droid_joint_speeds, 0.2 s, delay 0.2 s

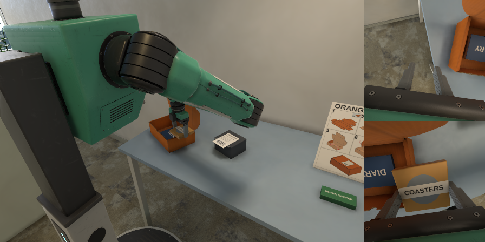R joints 52 20 -86 101 53 -88 100, 454 -4 125, 0 0 -100, -33 -94 0, 89. L joints 22 53 -32 105 54 -79 7, 557 370 178, 23 -10 -97, -41 -91 -1, 37. Torso joints 810. Base. Camera -272 -607 712, 68 55 -49, 59 -80 -8

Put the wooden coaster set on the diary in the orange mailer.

[0.08, -0.56, 0.06, -0.79, 0.04, 0.07, -0.10, 0.26, 0.00, 0.00, 0.00, 0.00, 0.00, 0.00, 0.00, 0.66, 0.002, 0.000, 0.000, 0.00]
